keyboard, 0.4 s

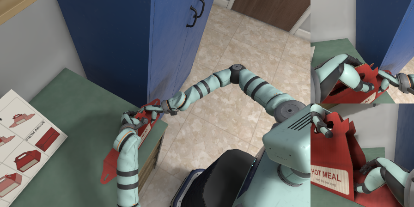R -9 887 398, -48 58 -66, -86 -15 49, 33, tips 13 19 103, 18 63 105, 4 66 105. L -28 776 371, 55 68 48, 76 -17 -62, 44, tips 13 -8 105, 18 -59 105, 4 -70 105. Base. Camera 901, 5 87 49, 100 -6 0

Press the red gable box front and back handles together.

R> d1 w1 l1 z12 thumb 8 11 1 index 0 -2 0 middle 0 -3 0 L> f4 i9 l6 z4 index 0 -14 1 middle 0 -3 1
